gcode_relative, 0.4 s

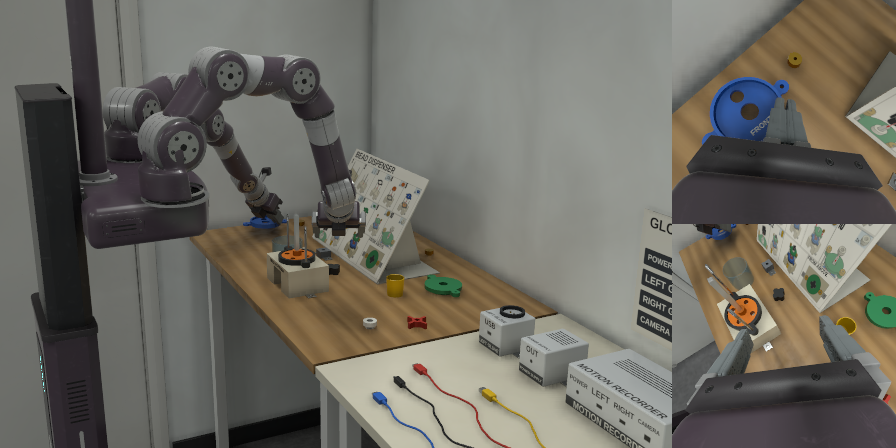R 502 23 185, 32 69 -65, 91 -42 0, 94. L 555 591 49, 58 38 -72, 54 -84 -1, 3. Base. Camera -287 -1708 803, 39 87 -30, 91 -41 0

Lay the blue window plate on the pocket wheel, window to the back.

T1 G91 G1 X-0.3 Y-0.3 Z0.2
T2 G91 G1 X-21.7 Y-75.7 Z40.9 A0.0 B0.1 C-13.1 S0.1
